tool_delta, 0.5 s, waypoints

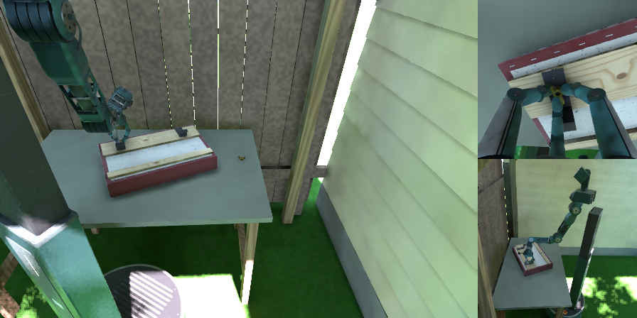R -515 714 1076, 1 100 -1, 95 -1 -33, 14, tips 0 -15 151, 14 8 151, -12 7 150. Base. Camera 819, 3 59 81, 100 -5 0

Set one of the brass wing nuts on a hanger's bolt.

R501500501502501579487t500503499i493496497m504498498 B500500500
